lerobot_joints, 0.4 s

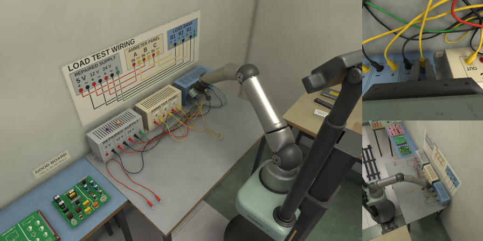R joints 22 51 5 77 14 25 -31, 740 -201 859, 49 0 -87, 0 100 0, 11. Torso joints 489. Base. Camera -112 799 1868, 51 -54 -67, -73 -68 -1
{"j1.pos": 21.7, "j2.pos": 51.2, "j3.pos": 4.8, "j4.pos": 77.4, "j5.pos": 14.2, "j6.pos": 24.5, "j7.pos": -31.0, "grip.pos": 10, "t1.pos": 488.5, "forward.pos": 0.0, "left.pos": 0.0, "turn_left.pos": 0.0}

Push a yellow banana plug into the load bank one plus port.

{"j1.pos": 21.7, "j2.pos": 51.1, "j3.pos": 4.7, "j4.pos": 77.4, "j5.pos": 14.2, "j6.pos": 24.6, "j7.pos": -31.0, "grip.pos": 23, "t1.pos": 488.6, "forward.pos": 0.0, "left.pos": 0.1, "turn_left.pos": 0.0}
